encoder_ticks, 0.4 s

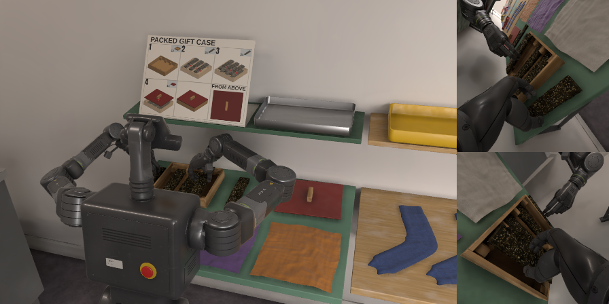R joints 95 19 -81 81 91 -57 -36, 585 48 817, 24 0 -97, 0 100 0, 36, tips 14 21 124, 23 71 125, 7 72 126, -10 42 58, -22 41 52. L joints 75 51 -49 77 101 -81 -76, 591 296 807, 24 0 -97, 1 100 0, 49, tips 15 -15 125, 24 -79 126, 7 -79 126, -10 -40 66, -21 -39 60. Torso joints 152. Base. Camera -766 -547 1788, 82 29 -50, 31 -95 -5
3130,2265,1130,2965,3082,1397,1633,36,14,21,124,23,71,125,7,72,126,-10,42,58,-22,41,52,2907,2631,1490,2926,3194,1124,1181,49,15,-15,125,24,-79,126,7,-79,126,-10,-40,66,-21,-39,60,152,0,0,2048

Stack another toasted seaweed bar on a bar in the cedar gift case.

3118,2265,1125,2967,3069,1408,1639,21,14,29,123,24,68,125,6,68,125,-10,42,58,-21,41,52,2896,2625,1489,2918,3194,1127,1161,50,15,-14,125,24,-79,126,7,-79,126,-10,-41,65,-21,-39,60,152,0,0,2048
